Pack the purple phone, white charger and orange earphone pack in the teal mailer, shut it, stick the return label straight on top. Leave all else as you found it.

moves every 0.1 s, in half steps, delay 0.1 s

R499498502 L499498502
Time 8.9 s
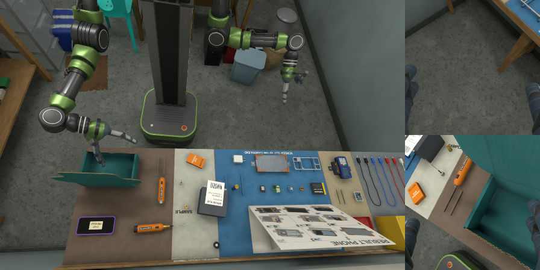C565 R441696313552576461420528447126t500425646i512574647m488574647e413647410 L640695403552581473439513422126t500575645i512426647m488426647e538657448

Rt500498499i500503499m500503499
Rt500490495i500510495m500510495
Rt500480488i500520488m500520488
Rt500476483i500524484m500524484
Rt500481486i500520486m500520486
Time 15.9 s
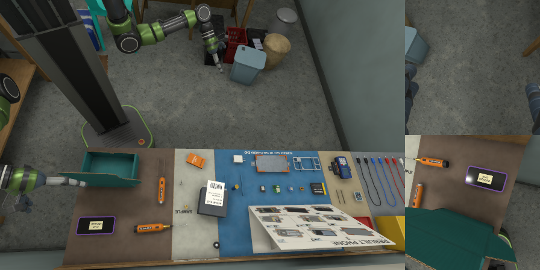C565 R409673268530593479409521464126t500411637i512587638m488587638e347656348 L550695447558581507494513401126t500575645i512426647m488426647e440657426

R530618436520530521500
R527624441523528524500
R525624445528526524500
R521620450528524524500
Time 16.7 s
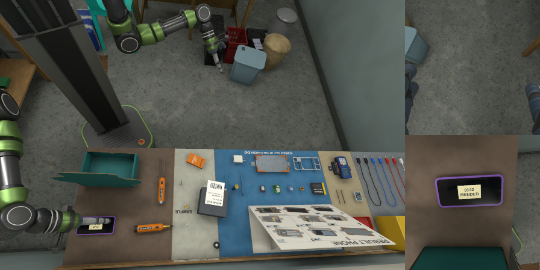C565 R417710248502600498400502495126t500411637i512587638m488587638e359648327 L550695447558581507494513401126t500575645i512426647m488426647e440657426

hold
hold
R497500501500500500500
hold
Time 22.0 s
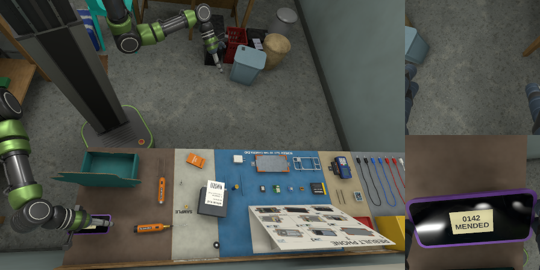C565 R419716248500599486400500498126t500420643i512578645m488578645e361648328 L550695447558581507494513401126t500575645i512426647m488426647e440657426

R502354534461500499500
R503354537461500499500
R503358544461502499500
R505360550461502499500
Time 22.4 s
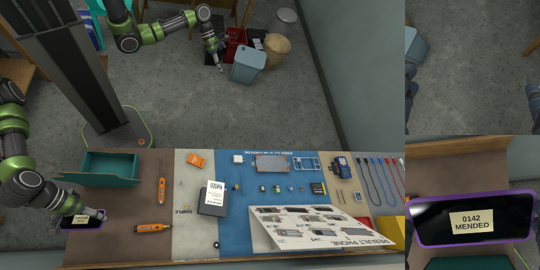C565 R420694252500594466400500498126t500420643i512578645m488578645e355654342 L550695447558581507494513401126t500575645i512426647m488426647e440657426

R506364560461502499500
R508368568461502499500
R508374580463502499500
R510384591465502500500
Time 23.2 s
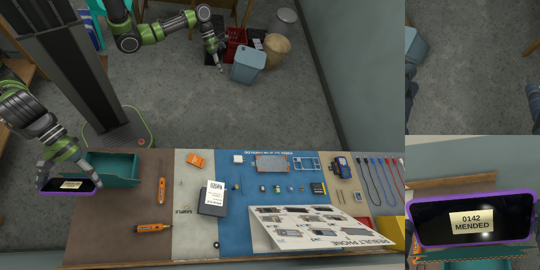C565 R424658277499575434400500500126t500420643i512578645m488578645e347657359 L550695447558581507494513401126t500575645i512426647m488426647e440657426

R512534627510502499500
R507566615520502498500
R503594598526500500500
R503610584531500500500
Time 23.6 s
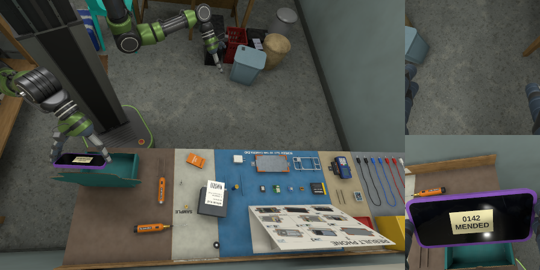C565 R426661295499577436400500501126t500420643i512578645m488578645e340657365 L550695447558581507494513401126t500575645i512426647m488426647e440657426

R498622572531500500500
R497628562531500500500
R495632553529500499500t500514505i500487505m500487505
R493634545526500500500
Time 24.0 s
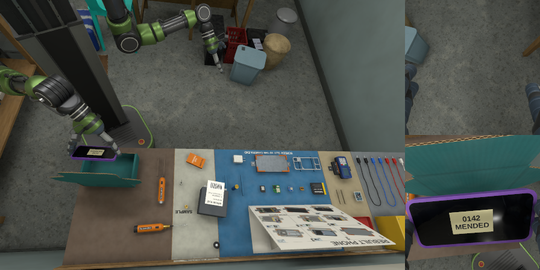C565 R426682308499587451400500502126t500420643i512578645m488578645e333657367 L550695447558581507494513401126t500575645i512426647m488426647e440657426

R493630538522500499500
R492622533517500499500
R492600525
R493576519
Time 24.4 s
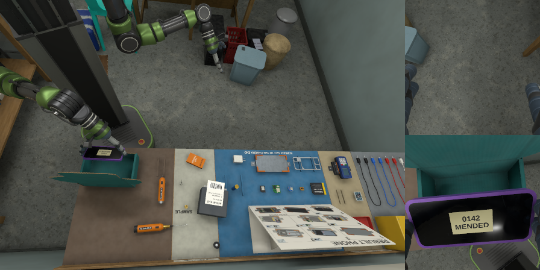C565 R426703314499592461400500502126t500420643i512578645m488578645e329656369 L550695447558581507494513401126t500575645i512426647m488426647e440657426

R494546513
hold
hold
hold
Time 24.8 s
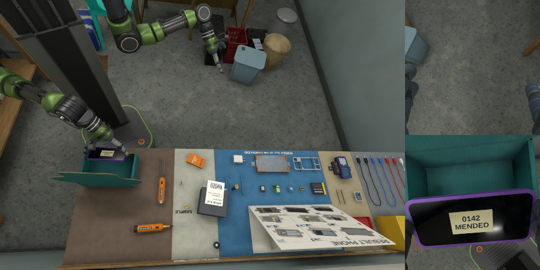C565 R425710316499593462400500502126t500420643i512578645m488578645e328656369 L550695447558581507494513401126t500575645i512426647m488426647e440657426

hold
hold
R498506492508500498500
R497514482517500499500
R498524473524500499500
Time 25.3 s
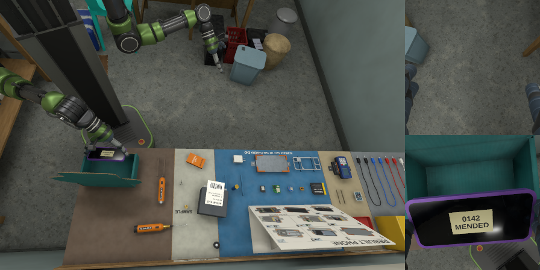C565 R425711316500593464400500502126t500420643i512578645m488578645e328656369 L550695447558581507494513401126t500575645i512426647m488426647e440657426

R497530467528500501500
R498538466531500500500
R498548466531500500500
R498558468527500498500
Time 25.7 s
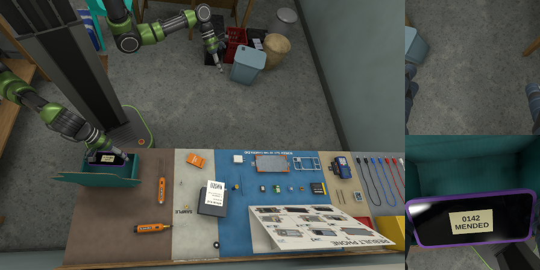C565 R425717311499598479400500502126t500420643i512578645m488578645e333657369 L550695447558581507494513401126t500575645i512426647m488426647e440657426

R497568475522500499500
R496570483514500499500
R496568491
R496560495
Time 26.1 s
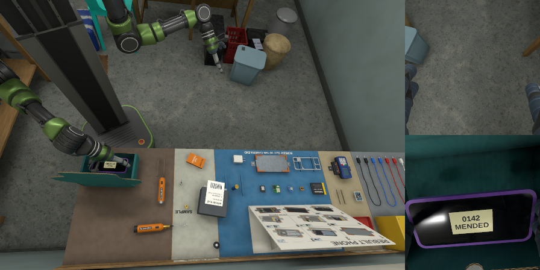C565 R425727307500600490400500502126t500420643i512578645m488578645e340657365 L550695447558581507494513401126t500575645i512426647m488426647e440657426

R498550499
R497532501501500498500
hold
hold
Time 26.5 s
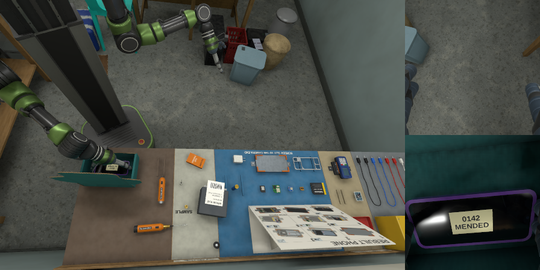C565 R425735307500600491400500502126t500420643i512578645m488578645e342657364 L550695447558581507494513401126t500575645i512426647m488426647e440657426

hold
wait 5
R497500501t500507503i500494502m500494502
Rt500499500i500500501m500500501
Rt500499499i500502499m500502499
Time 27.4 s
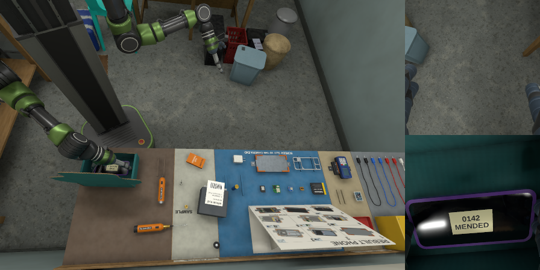C565 R425736307500600491400500502126t500420642i512578645m488578645e342657364 L550695447558581507494513401126t500575645i512426647m488426647e440657426

Rt500497498i500503498m500503498
Rt500496497i500504497m500504497
Rt500494496i500507495m500507495
Rt500498498m500505496
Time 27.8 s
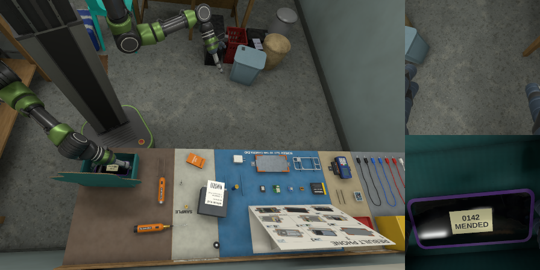C565 R425736307500600491400500502126t500417641i512580643m488581643e342657364 L550695447558581507494513401126t500575645i512426647m488426647e440657426

Ri500503498m500503498
Ri500501499
hold
Rt500499500m500499500
hold
R497486501
R497464501
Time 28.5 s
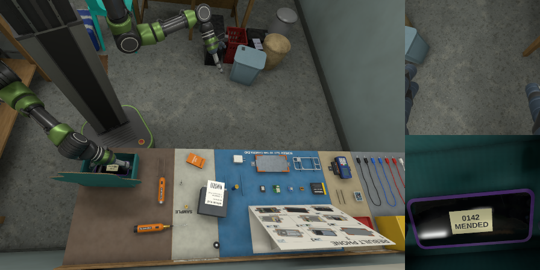C565 R425736307500600491400500502126t500414638i512585640m488585640e342657364 L550695447558581507494513401126t500575645i512426647m488426647e440657426

R497436505497500501500
R497414512493500500500
R499406521483500501500
R497412531474500500500
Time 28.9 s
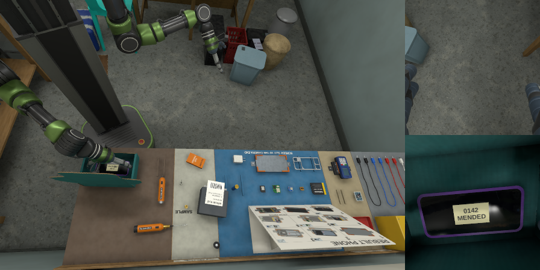C565 R425728308500600490400500502126t500414639i512585640m488585640e340657365 L550695447558581507494513401126t500575645i512426647m488426647e440657426

R498428538467500501500
R497444543465500500500
R498460538468500499500
R497472531472500499500
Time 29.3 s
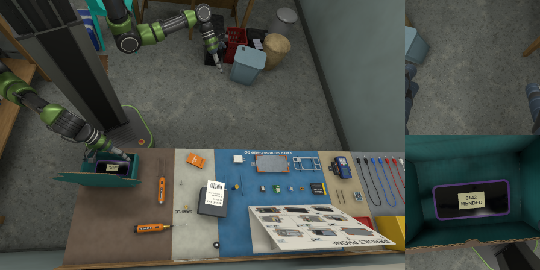C565 R425716312499597475400500501126t500414639i512585640m488585640e332657369 L550695447558581507494513401126t500575645i512426647m488426647e440657426

R499482521481500500500
R500490512
R499494506496500500500
hold
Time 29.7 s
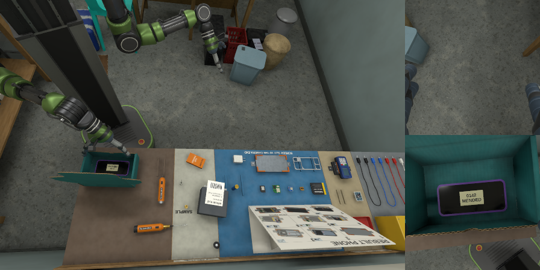C565 R425712316499593463400500502126t500414639i512585640m488585640e328656369 L550695447558581507494513401126t500575645i512426647m488426647e440657426

hold
hold
B500501499
B497506491
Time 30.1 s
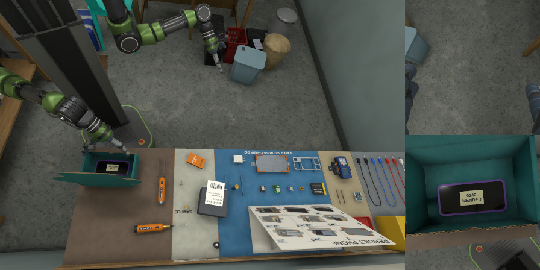C565 R425712316499593463400500502126t500414639i512585640m488585640e327656369 L550695447558581507494513401126t500575645i512426647m488426647e440657426

B493516477
B489527461
B485536447
B483543437
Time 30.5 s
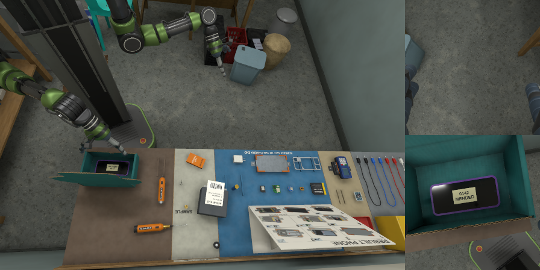C565 R421712319497593463400500510126t500414639i512585640m488585640e329656378 L557695439559581503486513402126t500575645i512426647m488426647e445657427

B481547431
B481548430
B482545433
B485540441
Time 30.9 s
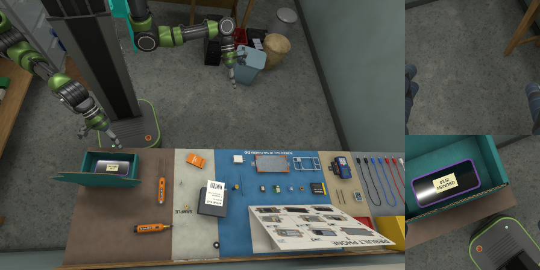C565 R416712330489593464405500530126t500414639i512585640m488585640e336656405 L573695420558581490467513407126t500575645i512426647m488426647e460657430

B488532452
B491522467
B495511483
hold
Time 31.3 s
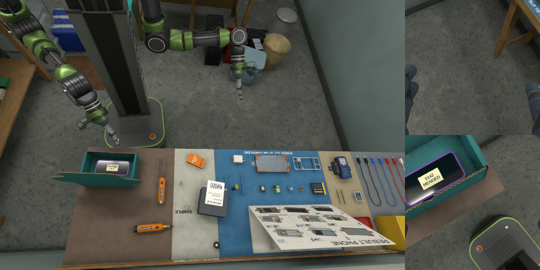C565 R414712336484593466409500542126t500414639i512585640m488585640e345656423 L581696406556581483455513412126t500575645i512426647m488426647e471657430

hold
hold
hold
hold
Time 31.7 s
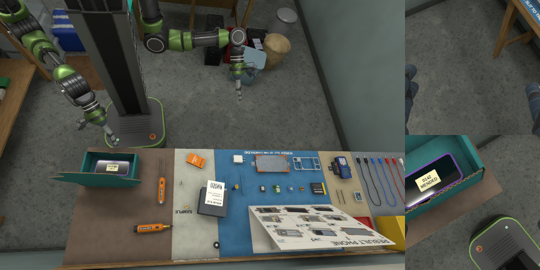C565 R412712336485593466409500542126t500414639i512585640m488585640e345656424 L580695405556581483455513412126t500575645i512426647m488426647e471657430

hold
hold
hold
hold
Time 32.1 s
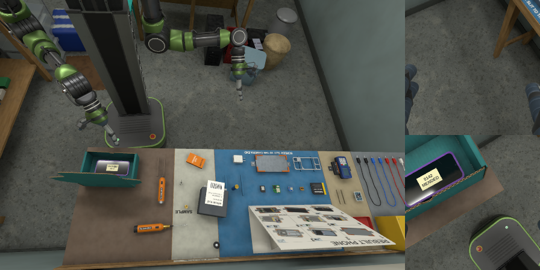C565 R414712336484593466409500542126t500414639i512585640m488585640e346656424 L581696405556581483455513412126t500575645i512426647m488426647e471657430

R488494478496494500500t500506504i500494504m500496503 L493502477500498500500t500494500i500506500m500506500
R479488457491486499500t500512507i500488507m500490507 L493510451498496499500t500488500i500512500m500512500
R468482429484476500500t500512506i500488506m500489506 L489520418497492498500t500488500i500512500m500512500
R457478410479470499500t500512504i500487504m500487505 L487526396496488495500t500489500i500511500m500511500
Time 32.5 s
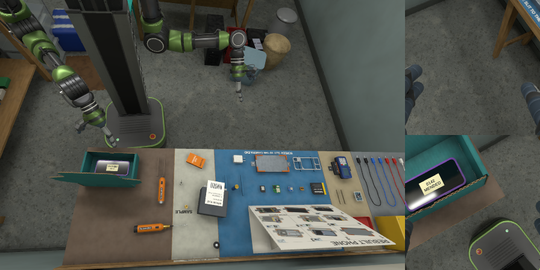C565 R412711332486592463408501538126t500421643i512579644m488580644e346656424 L580696401556581484456513411115t500567646i512435647m488435647e471657430

R446474397475464499500t500510502i500489502m500487502 L484528377494486494500t500489500i500511500m500511500
R439472392472462499500t500513500i500487500m500488500 L482530369493484493500t500489500i500511500m500511500
R437470396471460501500t500511500i500488500m500489500 L479530365491482492500t500489500i500511500m500511500
R436470405471460501500t500511500i500489500m500489500 L480532364493482493500t500489500i500511500m500511500
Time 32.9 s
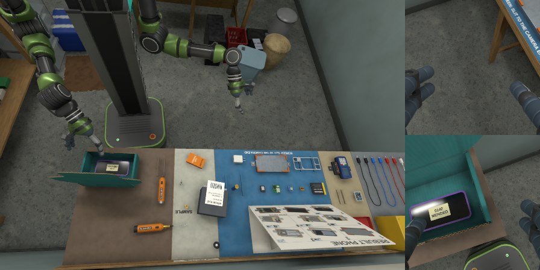C565 R404707316494587450402505520111t500436646i512563647m488563647e350657424 L578701382560579486463512408089t500554646i512448647m488448647e468657429

R441472417471460501500t500511500i500488500m500488500 L482532365493480496500t500489500i500511500m500511500
R445476429471460501500t500511500i500488500m500488500 L483532363493480500500t500489500i500511500m500511500
R452480440471460501500t500511500i500489500m500489500 L483532363491478506500t500497500i500503500m500503500
R458484451471460501500t500511500i500488500m500488500 L484532361493476512500t500485497i500512498m500512498
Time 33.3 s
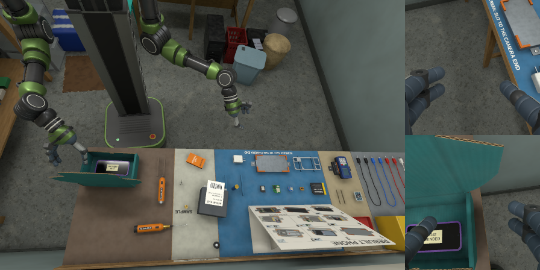C565 R395703303506578438400506497084t500449646i512549647m488550647e354657421 L576707361562578491474509404064t500541646i512460647m488460647e470657427

R462484458472460499500t500511500i500488500m500488500 L485532364491472518500t500497499i500502499m500502499
R467488466474458500500t500511500i500488500m500488500 L485532364492468521500t500484497i500513498m500513498
R472490473474458500500t500512500i500490500m500489500 L485530371491468523500t500503501i500499501m500499501
R476490478474460500500t500503500i500497500m500497500 L486526381492468521500t500504501i500498501m500498501
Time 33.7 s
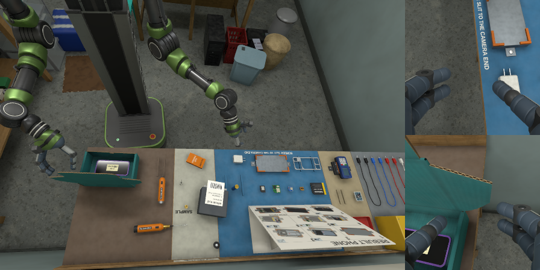C565 R390701296521569431403503475058t500462646i512536647m488537647e356657417 L574712340555583497489504401045t500530644i512468645m488468645e479656418

R480494483472460499500t500502500i500497500m500497500 L489522404494474517500
R481494486472460499500t500504499i500497499m500497499 L490516428495480511500
R483494490475462499500t500510498i500493499m500493499 L493508458496488507500
R485494491477466500500t500502500i500498500m500498500
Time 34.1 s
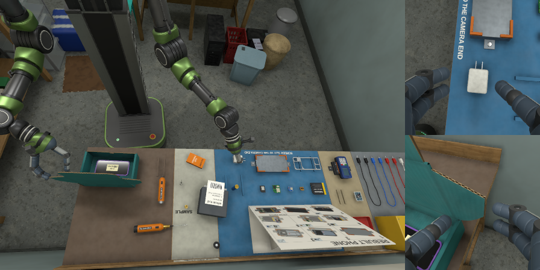C565 R387700293536559428411498454048t500467645i512531646m488532646e356657412 L572716325548588502503501400055t500537645i512464647m488464647e487651405

R488496493481472500500t500506499i500495500m500495500 L497498493
R491496495487478499500t500497501i500502501m500501501
R495498497491486499500i500502500m500501500
hold
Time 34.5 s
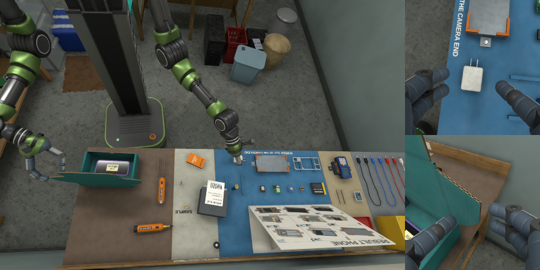C565 R386699291547551428419493442040t500471645i512528647m488528647e355657406 L572717323547588502505500400055t500537645i512464647m488464647e489650403

hold
R499498502m500501500
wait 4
L498498503
hold
hold
hold
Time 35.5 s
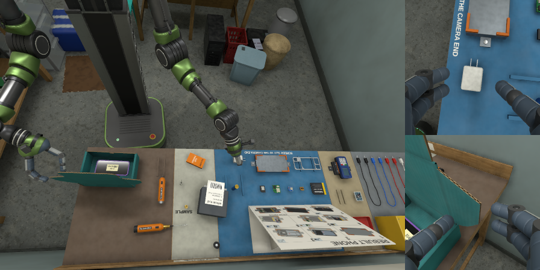C565 R386699291549550429420493440045t500468646i512530646m488530646e355657405 L572717323547588502505500400055t500537645i512464647m488464647e488650403

L502516501500502500500
L506536501
L509554501
L509562501500502500500
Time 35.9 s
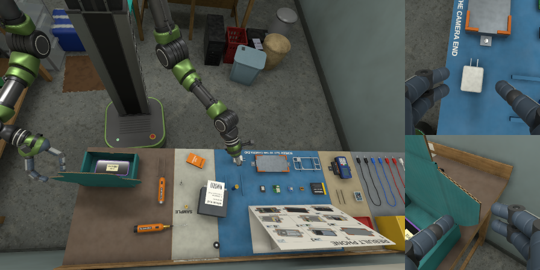C565 R386699291549550429420493440045t500468646i512530646m488530646e355657405 L572720323547588502504500400055t500537645i512464647m488464647e489650403

L506562501
L502558504
L501548503
L499538502
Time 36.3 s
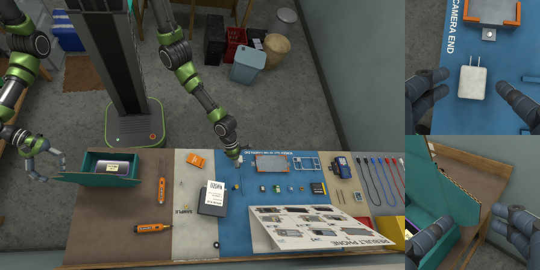C565 R386699291549550429420493440045t500468646i512530646m488530646e355657405 L573729323547588502503500400055t500537645i512464647m488464647e492648400

L499524502
L499512502
hold
hold
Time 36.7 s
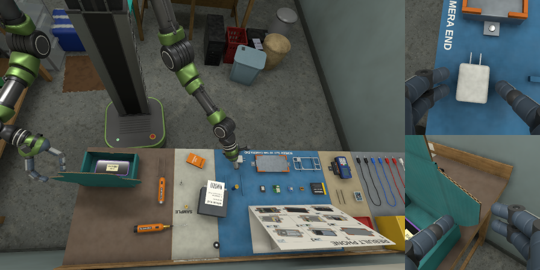C565 R386699291549550429420493440045t500468646i512530646m488530646e355657405 L573734323547588502503500400055t500537645i512464647m488464647e494647397

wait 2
Lt500495500i500505500m500505500
hold
Lt500495500i500505500m500505500
Lt500495500i500505500m500505500
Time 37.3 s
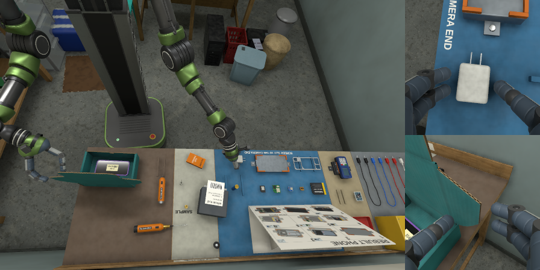C565 R386699291549550429420493440045t500468646i512530646m488530646e355657405 L573734323547588502503500400052t500535645i512466647m488466647e494647397

Lt500495500i500505500m500505500
Lt500495500i500505500m500505500
Lt500495500i500505500m500505500
Lt500495500i500505500m500505500
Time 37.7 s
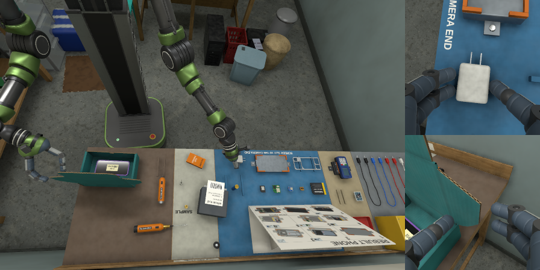C565 R386699291549550429420493440045t500468646i512530646m488530646e355657405 L573734323547588502503500400039t500528645i512473647m488473647e494647397

Lt500500499i500505500m500501500
Lt500498499i500502499m500502499
Lt500494498i500504498m500504498
Lt500490497i500505498m500507498
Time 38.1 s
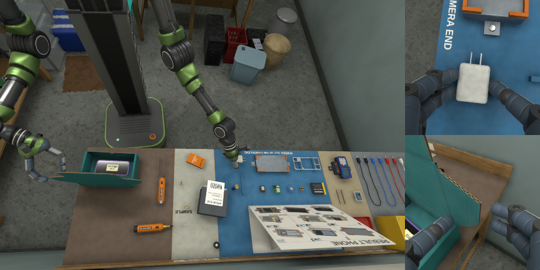C565 R386699291549550429420493440045t500468646i512530646m488530646e355657405 L573734323547588502503500400036t500528645i512475647m488474647e494647397

Lt500490498
Li500506499
hold
Lt500492498
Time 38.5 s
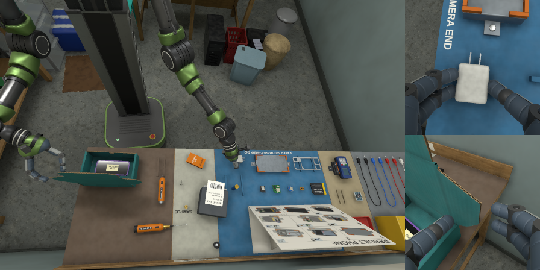C565 R386699291549550429420493440045t500468646i512530646m488530646e355657405 L573734323547588502503500400034t500525645i512475647m488475646e494647397

Li500507498
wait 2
L499478502
L494458501498502499500
L471446498499508494500
L442446495501514491500
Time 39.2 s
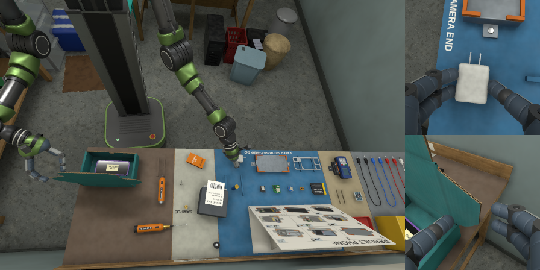C565 R386699291549550429420493440045t500468646i512530646m488530646e355657405 L573731323547588501503500400033t500525645i512475646m488475646e493647399

L406450492499520486500
L385452488499524483500
L371452489498528480500
L366450486498528480500
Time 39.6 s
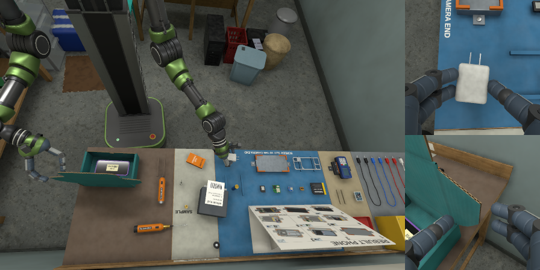C565 R386699291549550429420493440045t500468646i512530646m488530646e355657405 L560723321553585496492500400033t500525645i512475646m488475646e483653407

L365452487497530482500
L365452487497530482500
L365454487496532483500
L365454487495534485500
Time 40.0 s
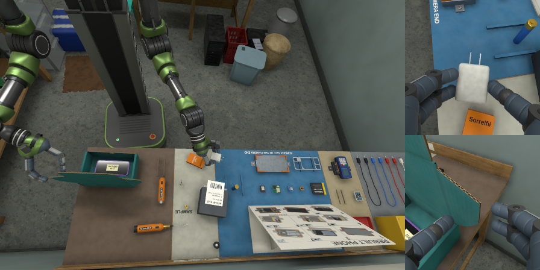C565 R386699291549550429420493440045t500468646i512530646m488530646e355657405 L539716319560579485476500403033t500525645i512475646m488475646e471656418

L365454487494536487500
L365456487495538490500
L365460487497540493500
L363464486498540499500
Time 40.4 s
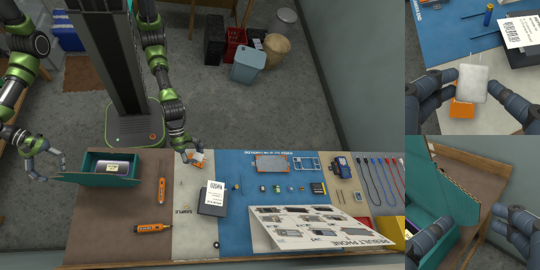C565 R386699291549550429420493440045t500468646i512530646m488530646e355657405 L517709316562574472458500409033t500525645i512475646m488475646e465657429

L363468486501542503500
L361474485503544507500
L361482485506544509500
L361490485511542513500
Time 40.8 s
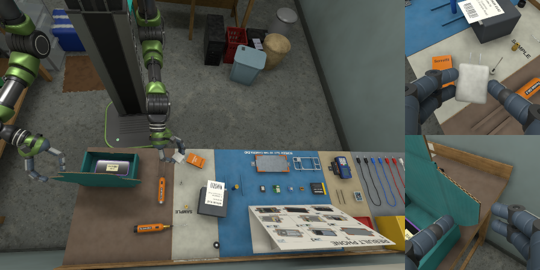C565 R386699291549550429420493440045t500468646i512530646m488530646e355657405 L496704313553574459439500421033t500525645i512475646m488475646e464657435

L362500484514540516500
L362506481516538517500
L362514481518536516500
L361518483517534515500
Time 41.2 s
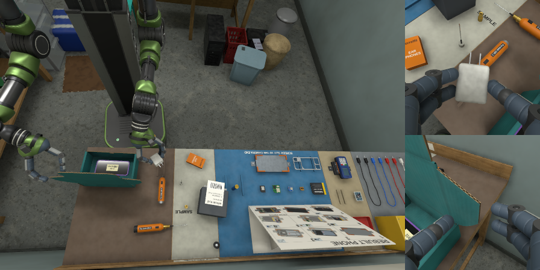C565 R386699291549550429420493440045t500468646i512530646m488530646e355657405 L474704311538581455423501436033t500525645i512475646m488475646e465657434

L361520483516532512500
L362522484514528511500
L368522482512526507500
L378522484509522505500
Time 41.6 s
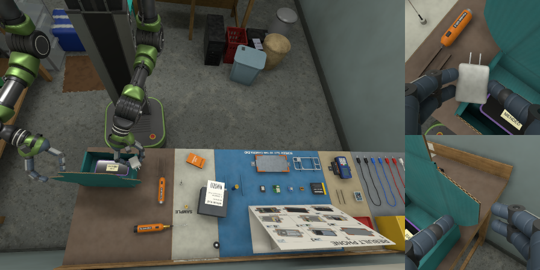C565 R386699291549550429420493440045t500468646i512530646m488530646e355657405 L452708308526586457414501450033t500525645i512475646m488475646e465657427

L401518489505518503500
L425512492502512504500
L455508496501508503500
hold
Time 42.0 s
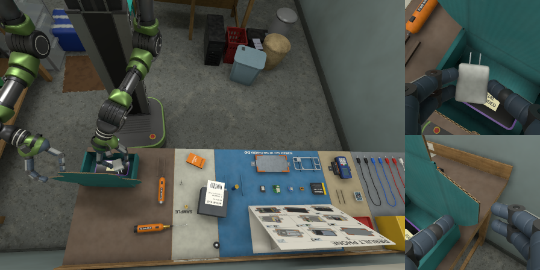C565 R385700291549550429420493440045t500468646i512530646m488530646e355657405 L437710306521588457410501457033t500525645i512475646m488475646e463657421

hold
R501498503
L499498502
hold
L500502500
L502520497
